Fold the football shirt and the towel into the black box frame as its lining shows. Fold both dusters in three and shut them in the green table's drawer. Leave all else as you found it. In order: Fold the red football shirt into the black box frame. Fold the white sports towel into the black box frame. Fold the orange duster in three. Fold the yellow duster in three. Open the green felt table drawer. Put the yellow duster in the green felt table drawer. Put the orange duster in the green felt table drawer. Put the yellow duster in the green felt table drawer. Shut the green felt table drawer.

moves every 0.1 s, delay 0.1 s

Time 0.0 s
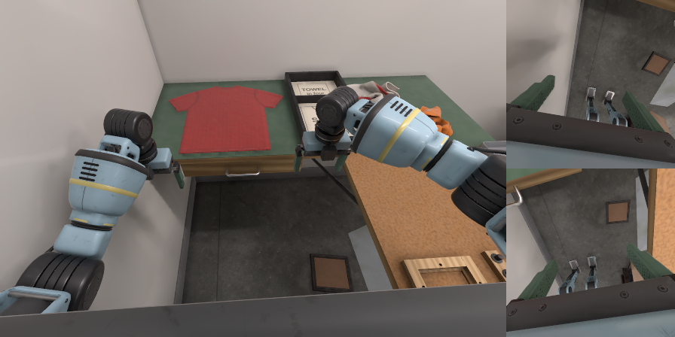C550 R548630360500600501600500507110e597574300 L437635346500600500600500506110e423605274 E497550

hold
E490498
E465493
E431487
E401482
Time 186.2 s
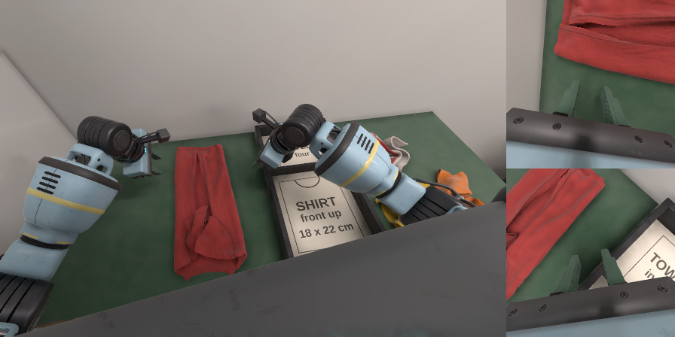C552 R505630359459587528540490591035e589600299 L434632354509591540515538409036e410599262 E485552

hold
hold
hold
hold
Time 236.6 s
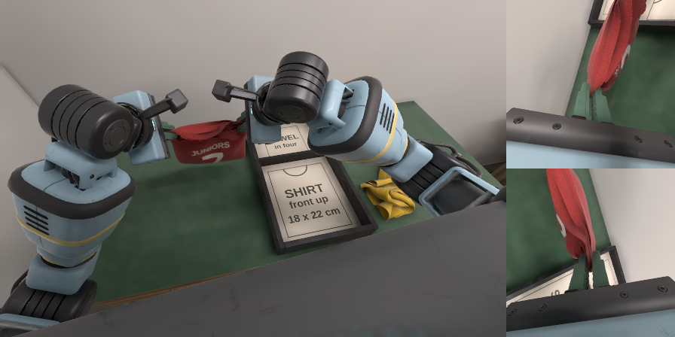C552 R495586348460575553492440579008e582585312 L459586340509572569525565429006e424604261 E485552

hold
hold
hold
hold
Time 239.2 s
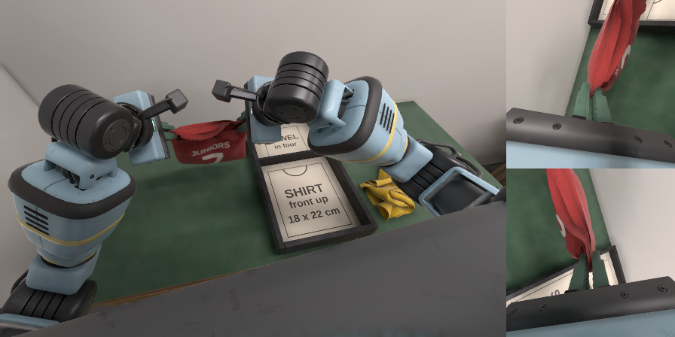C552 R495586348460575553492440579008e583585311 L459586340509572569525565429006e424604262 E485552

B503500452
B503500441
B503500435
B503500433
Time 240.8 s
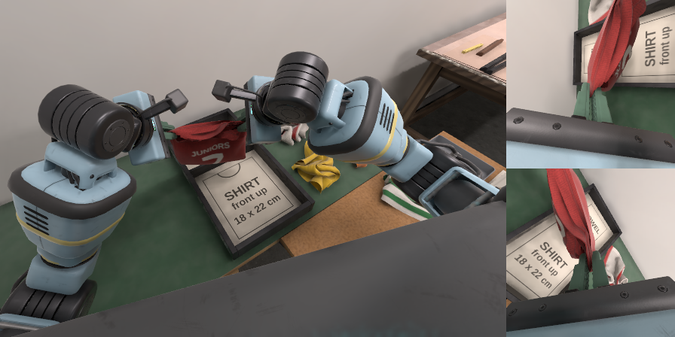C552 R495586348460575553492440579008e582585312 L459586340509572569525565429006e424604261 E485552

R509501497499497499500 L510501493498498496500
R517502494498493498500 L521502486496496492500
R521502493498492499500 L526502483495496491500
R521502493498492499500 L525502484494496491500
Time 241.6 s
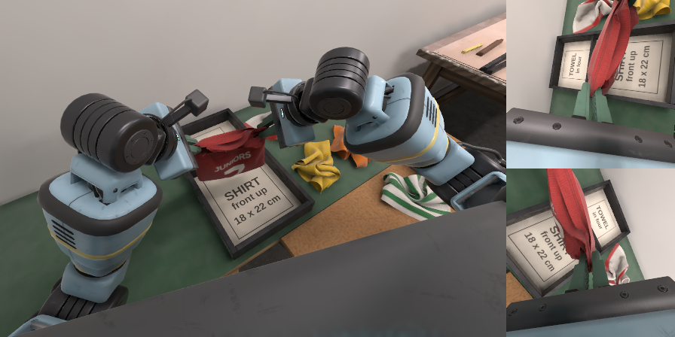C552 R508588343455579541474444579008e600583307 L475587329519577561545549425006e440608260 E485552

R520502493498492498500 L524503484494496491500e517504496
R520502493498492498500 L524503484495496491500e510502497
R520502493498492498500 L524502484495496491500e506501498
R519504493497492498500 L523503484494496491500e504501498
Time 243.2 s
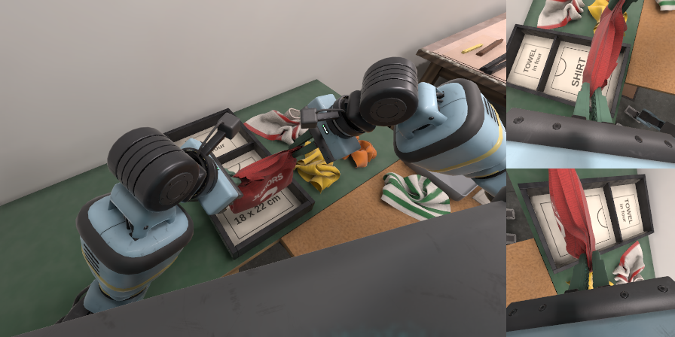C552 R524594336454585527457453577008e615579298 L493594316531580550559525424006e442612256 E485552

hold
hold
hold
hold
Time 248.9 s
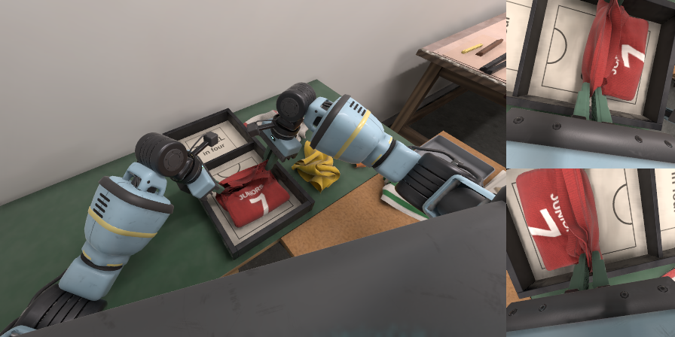C552 R512629353474596495446490584007e585588309 L481629333537589525555501416006e427609257 E485552

R514477478504500504500 L515477477504499500500
R515478477504500504500 L515477477504499500500
R514477477505501504500 L516478477504500499500e509506494
R514477477505501503500 L515478478504500499500
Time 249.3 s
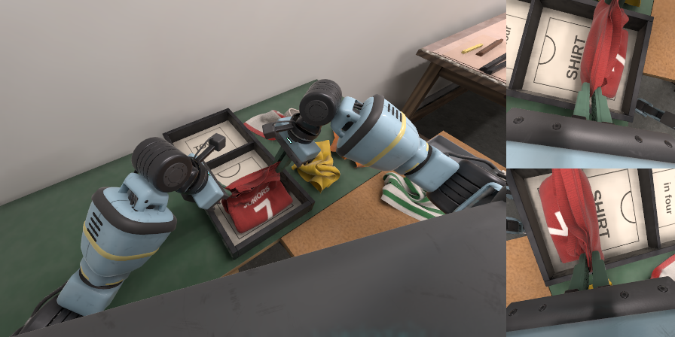C552 R518618342468595503448480583007e601587303 L488618322537587532556507418006e429613252 E485552

R515478478504501503500 L515478478503500500500
R514483480503500503500 L514483479502500499500
R512490480502500502500 L513489481502500498500
R511491481502500501500 L513492481
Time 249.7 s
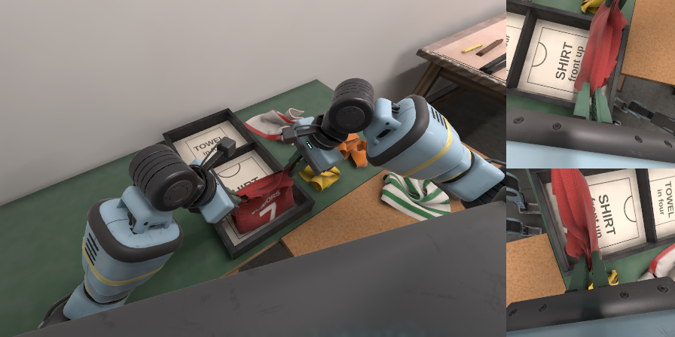C552 R525611333464593508450473582007e611584298 L494610313538585536557509418006e432614251 E485552

R512491481503500500500 L513492481501500499500
R513491482503500501500 L513492481502500498500
R512493483 L512493482
R507501489 L507501489
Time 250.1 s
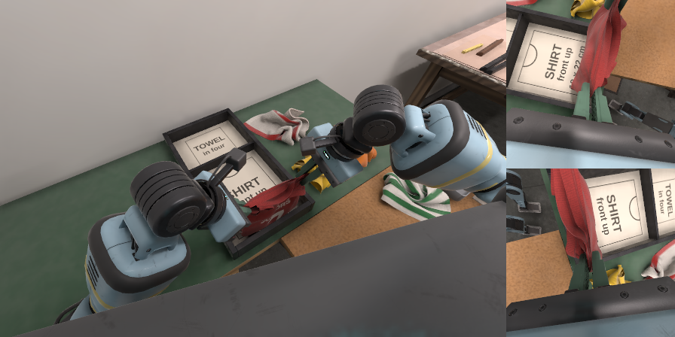C552 R530607325463592512450470581007e619581293 L500607305540583538557510419006e436616249 E485552

R502510496 L503510496
R500515499499500499500 L500515499499500501500
R500515501 L499514501499500501500
R495514508498500499500 L495514508499500501500
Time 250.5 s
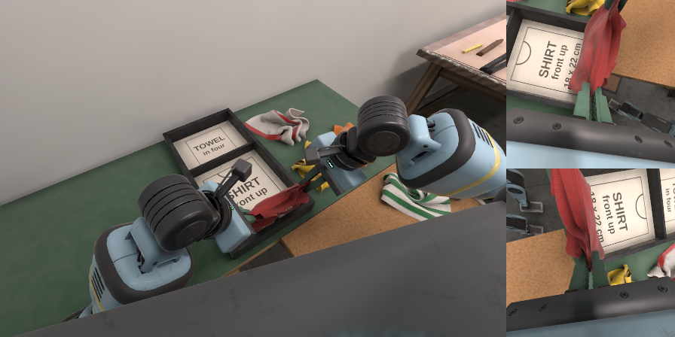C552 R531612324464593511450471582007e620582291 L501612304539584537557510418006e435617246 E485552

R490513515497500499500 L490514516498500501500
R487514520497500498500 L486514520497500501500
R487514521498500498500 L486513520
R487513519498499498500 L487513520498501501500
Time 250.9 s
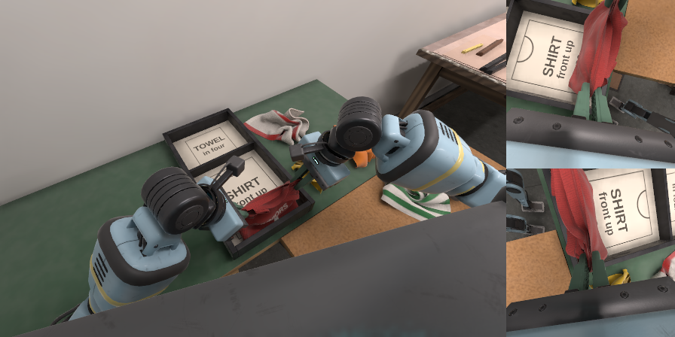C552 R526618330466594507449476583007e614586294 L496617310538586535557508418006e432617246 E485552

R488513519497499498500 L487513519498501501500
R487515520496500498500 L487515520497500501500
R487517520496500497500 L487517520496500501500
R487518519495499497500 L487517520496501500500
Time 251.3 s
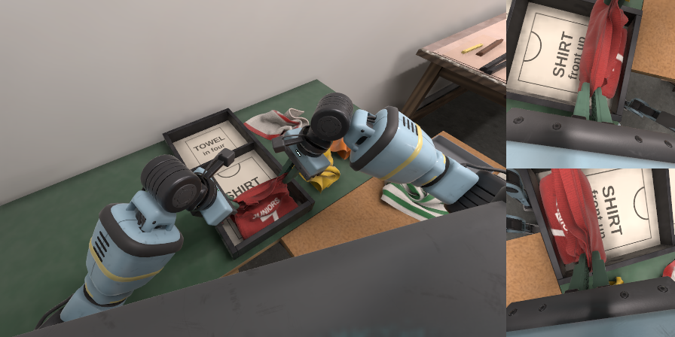C552 R520625340470595500448483583007e601589301 L490625320537588530556505417006e429614250 E485552

R488517519495499497500 L487517519495501500500
R488517519495499496500 L487517519495501500500
R488517520495499496500 L487516519496501500500
R488517518495499496500 L488516517496501499500
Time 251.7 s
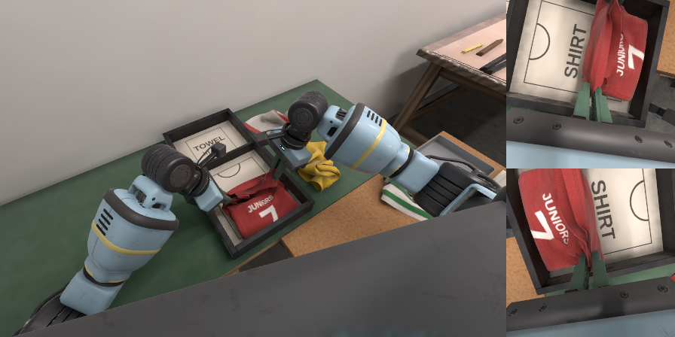C552 R514633349475596492445493584007e589590307 L484633329538590523554498416006e427611254 E485552

R490515515494500496500 L490514515495501498500
R491514514494499496500 L491514514494501498500
R491514515494499496500 L491514515495501498500
R491515515494499495500 L490514515495501498500
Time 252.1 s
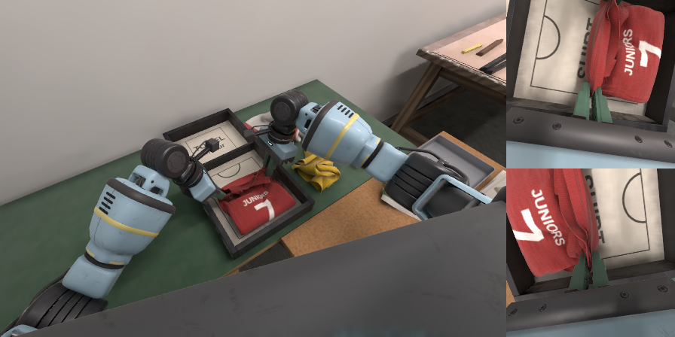C552 R510639355481597482444504583007e576588311 L480639335541590515553490416006e428608258 E485552

R491514513494499495500 L490513513495501498500
R494508508 L494508508
R499503503499500499500 L498503502499500500500
L500500500
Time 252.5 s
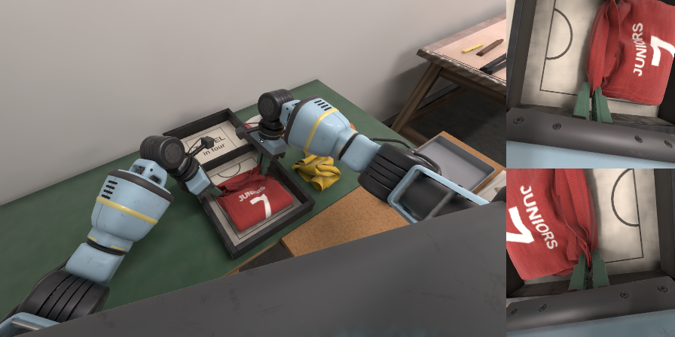C552 R508643359486596476444512582008e567586314 L477643339543590510552485416006e429606261 E485552

hold
R500501500
hold
hold
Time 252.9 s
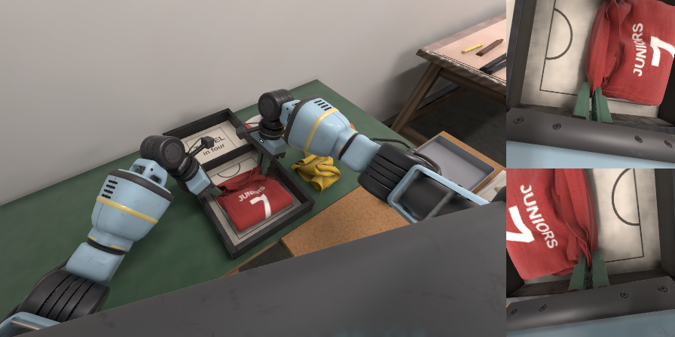C552 R508642359486596476444512582008e566586314 L477643339543590510552485416006e428606261 E485552

hold
R499501502500500500510 L499500501500500500503
R499501503500500500508 L498501503500500500510
R498501504 L498501504
R497500504500500500508 L498501503500500500508
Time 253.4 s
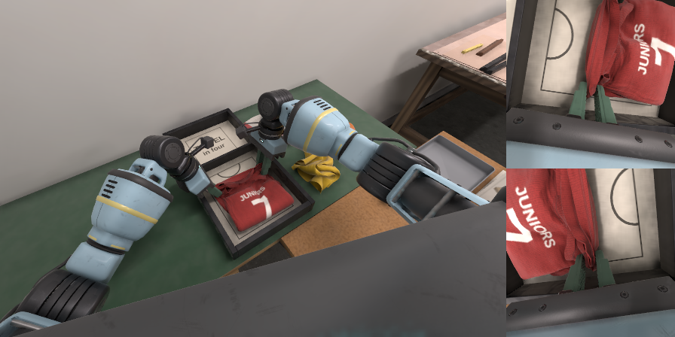C552 R508643360486596476444512582016e565585314 L477643340543590510552485416016e428605262 E485552

R497500503 L498501503
R498501503500500500513 L498501504500500500508
R498501503 L498500504
R497501504 L498501504
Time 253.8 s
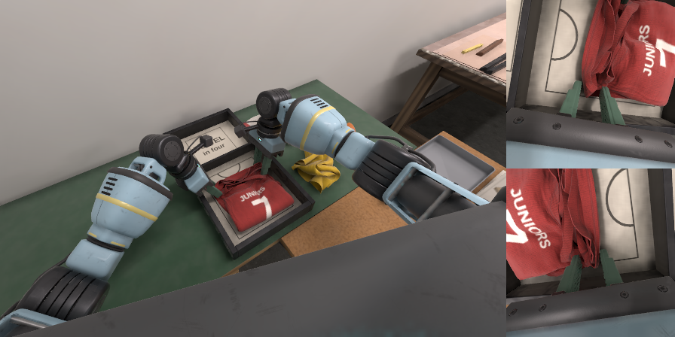C552 R506643361486596476444512582032e563584314 L476643341543590510552485416032e429604263 E485552

R496501506503500501500 L496500506502500501500
R495500509506500502500 L494499508503499502500
R495499510506501502500 L493499509504499503500
R494499510506501502500 L494500510504499503500
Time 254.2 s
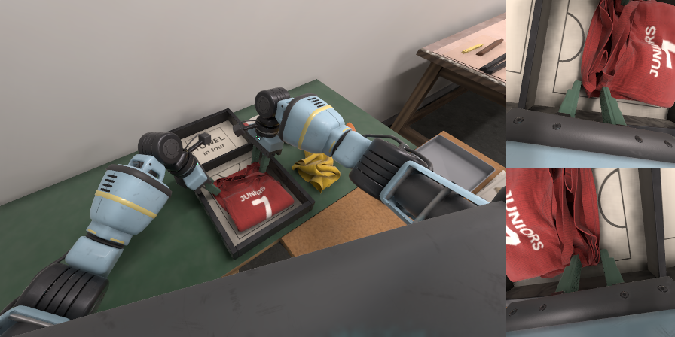C552 R505643364484597481444507583032e562584315 L474643344541590513553488416032e428603264 E485552

R494499510507501502500 L494500510504499503500
R494500510507501502500 L494499510504499503500
R494500509506501501500 L493499509504499503500
R494498509506501502500 L494498509504499503500
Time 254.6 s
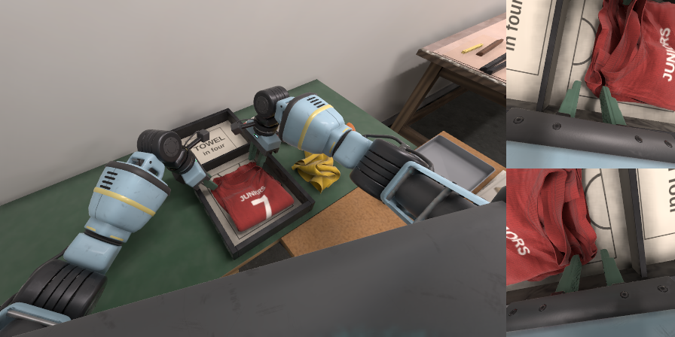C552 R502643368481598490445498584032e562584314 L471643348537591518554495416032e428603265 E485552

R497491507507501502500 L494491505504499503500
R501484505506501502500 L496484502504499503500
R501480504506500502500 L496480500504499503500
R502480504506500503503 L495480498504498503503
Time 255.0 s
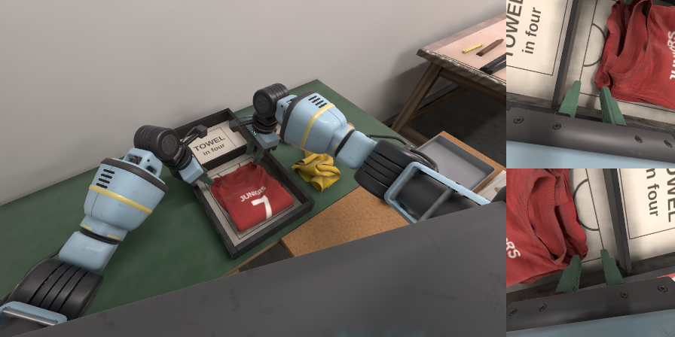C552 R501638371478598500447488584032e567584315 L469638350532591525555504417032e425602265 E485552

R510479502505501504500 L490480491504495502500
R519478500503501505500 L486479483504493501500
R523477500503500505500 L484478479504492501500
R522477500503500506500 L484478478504492501500e488511481
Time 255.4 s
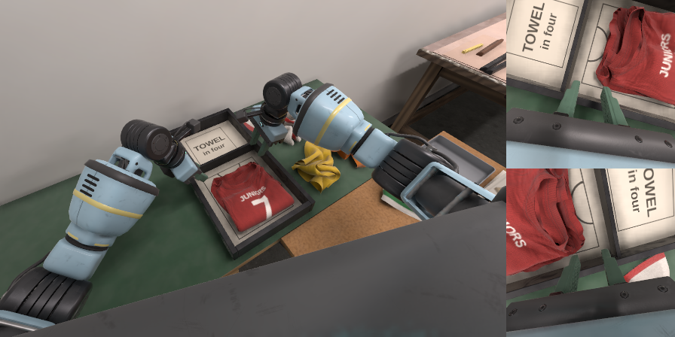C552 R506628372472596507448479583035e578584313 L464629345527590533562510422035e419605259 E485552

R522478500502500506500 L484480478504492501500
R521479500502500505500 L485481480504492501500
R513487500501500503500 L491488488
hold
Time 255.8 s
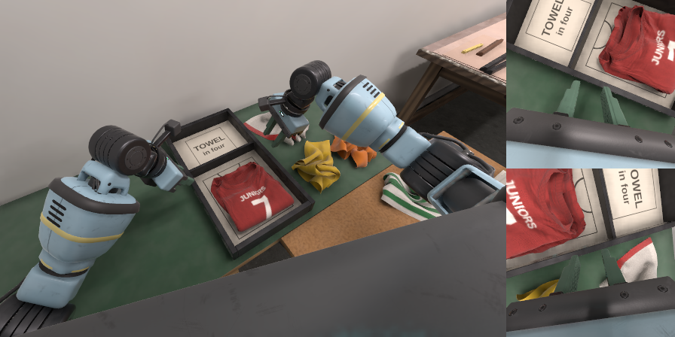C552 R515619372464593511450471582035e588583312 L457620336521588542570516431035e415608252 E485552

L499501500500500500500
hold
L500500500
B501500502
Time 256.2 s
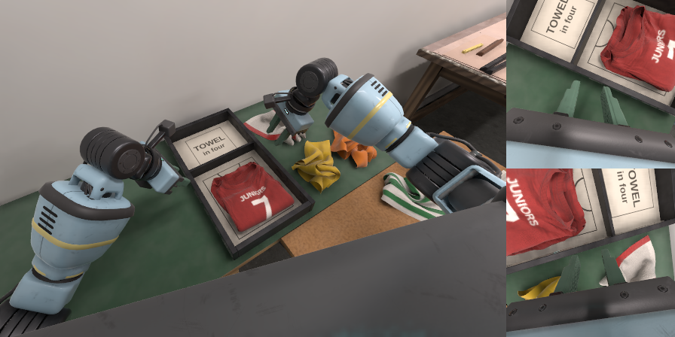C552 R516619372464593510450472582035e588583311 L457620336521588542570516431035e415608252 E485552

B507502511
B517505528
B527507544
B531508551
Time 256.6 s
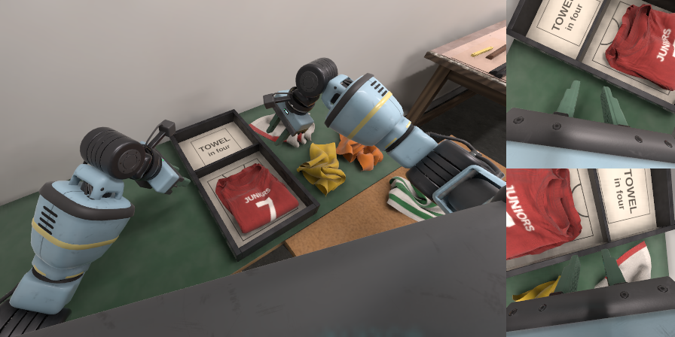C552 R515619372464593511450471582035e585583316 L457619336521588542570517431035e413608253 E485552

B529508547
B521506534
B509503515
hold
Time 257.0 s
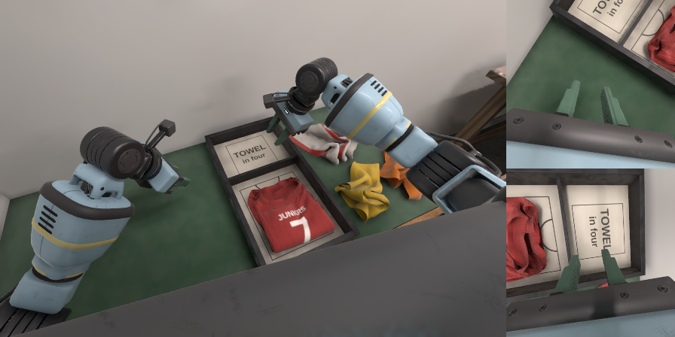C553 R516619372464593510450472582035e588583311 L457620336522588542570516431035e416608251 E485552

hold
hold
hold
hold
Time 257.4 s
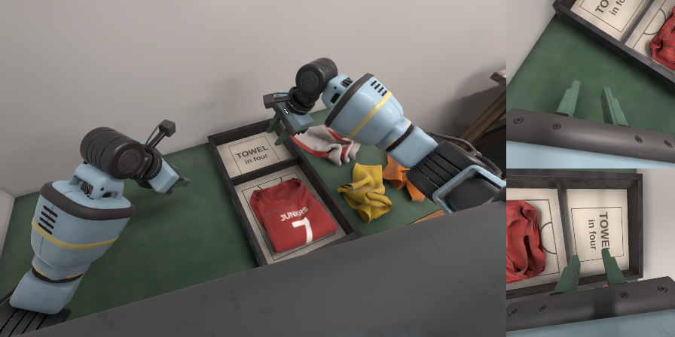C552 R516619372464593510450471582035e588583312 L457620336521588542570516431035e415608252 E485552

hold
hold
hold
hold
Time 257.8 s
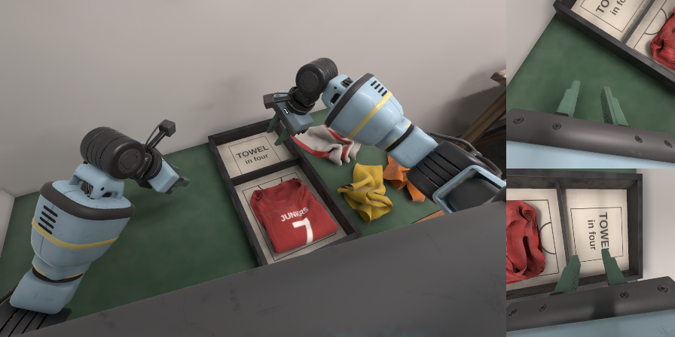C552 R516619372464593510450471582035e588583312 L457620336521588542570516431035e415608252 E485552

R502501502499504501500
R505501504499508501500
R506501506499509501500
R506501506499509502500
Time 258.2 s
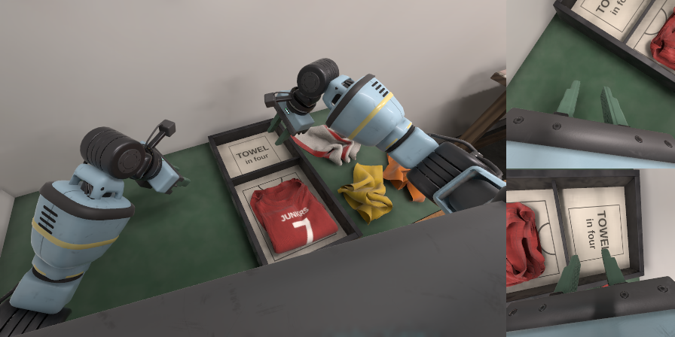C552 R517619373464592512457472586035e589584311 L457620336521588542570516431035e415608252 E485552

R506502505499509502500
R505502505499509501503
R505501505499509501500
R505501505499509502500
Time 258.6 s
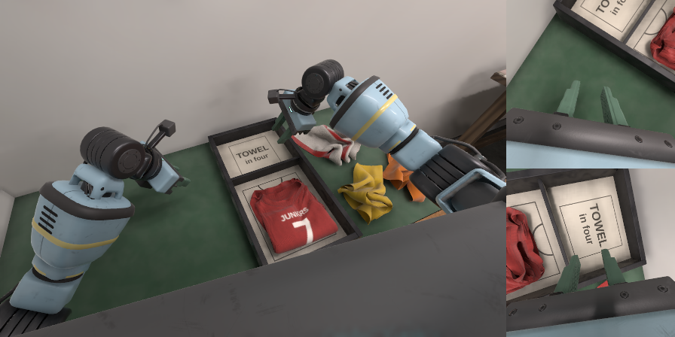C552 R519620376464592516470472591038e590584310 L457620336521588542570516431035e415608252 E485552

R506502505499510502500
R506502505499510501500
R505501505499509501500
R505501505499509502500
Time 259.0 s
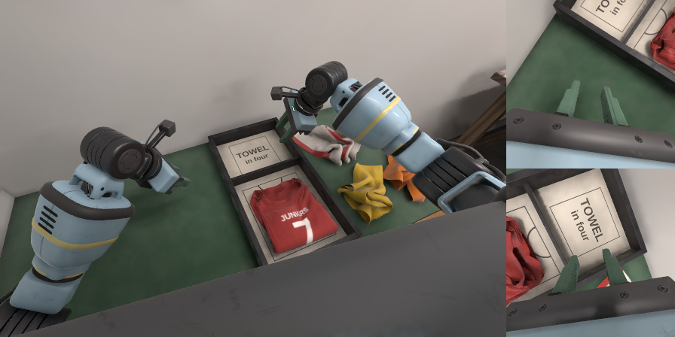C552 R522620378464591520484473595038e591585309 L457620336521588542570516431035e415608252 E485552

R506502506499509502500
R506502505499509501500
R506501505498509501500
R506501505498509502500
